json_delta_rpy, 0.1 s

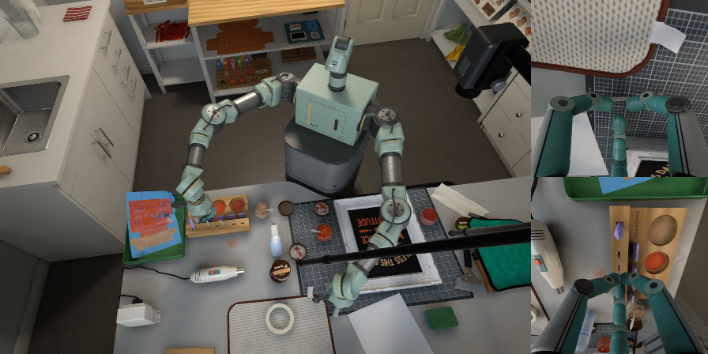R 648 -239 151, 0 0 -100, -99 -12 0, 0, tips 0 -7 147, 7 4 147, -7 4 147. L 641 338 17, 0 0 -100, -27 -96 0, 20, tips 0 19 132, 16 -9 133, -16 -9 132. Base. Camera 945 308 1280, -43 -33 -84, -52 85 -7

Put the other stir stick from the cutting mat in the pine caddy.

{"right": {"position": {"x": 0.1, "y": -0.3, "z": -2.6}}, "left": {"position": {"x": 0.2, "y": -1.1, "z": -3.6}}}
